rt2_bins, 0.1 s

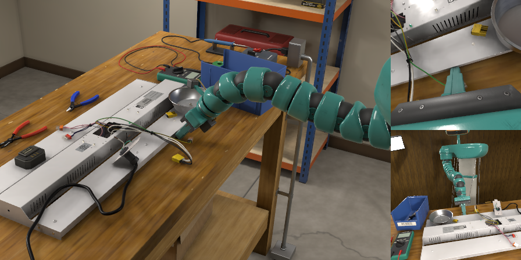R 682 437 18, 43 43 -79, 65 -76 -6, 0. Camera -633 849 808, 82 -28 -49, -31 -95 3

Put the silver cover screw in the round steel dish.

0 128 128 128 128 128 128 255
